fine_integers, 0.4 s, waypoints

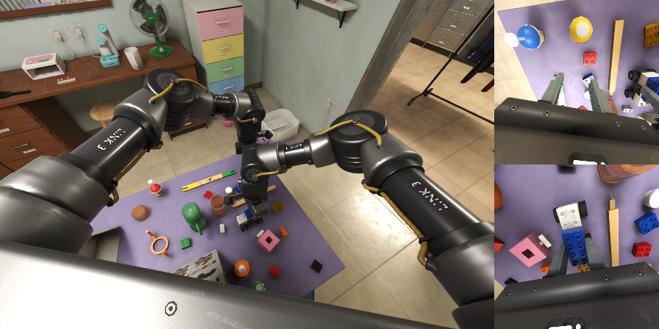R 416 37 71, 0 0 -100, 81 58 0, 31. L 604 90 120, 0 0 -100, -96 -29 0, 46. Base. Camera 121 12 750, 60 10 -80, 16 -99 0
41591,3720,7108,14292,27919,-19,3095,60375,9001,12041,-25237,18661,-12,4594,0,0,0

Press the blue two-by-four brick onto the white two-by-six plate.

41580,3588,6438,14291,27923,-28,0,60481,9029,11894,-25244,18668,6,4594,-1,0,-5
